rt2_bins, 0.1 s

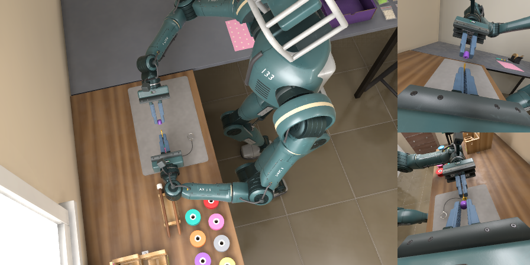R 483 -12 131, 3 81 -58, 100 -3 2, 15. L 485 48 99, -2 -100 -3, -100 2 -1, 3. Base. Camera 442 662 1444, -6 -41 -91, -97 24 -4

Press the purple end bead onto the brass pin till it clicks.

0 128 129 128 127 128 128 255 128 128 128 128 128 128 255 128 128 128
